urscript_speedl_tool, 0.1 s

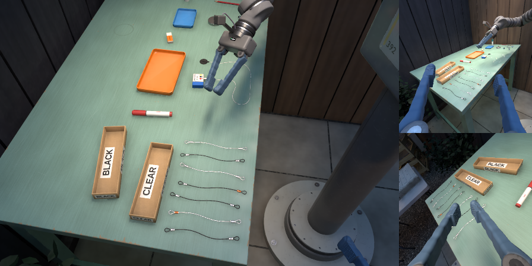R 34 643 661, -47 55 -69, -69 26 68, 22. L 209 585 171, -52 7 85, 82 31 48, 124. Camera 830, -1 79 61, 100 1 0

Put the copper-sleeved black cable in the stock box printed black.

speedl(in_tool([-0.008, -0.126, 0.113, -0.53, -0.28, 0.33]), a=5) # right
rq_move(210) # right
speedl(in_tool([0.000, 0.000, 0.000, 0.00, 0.00, 0.00]), a=5) # left
rq_move(0) # left
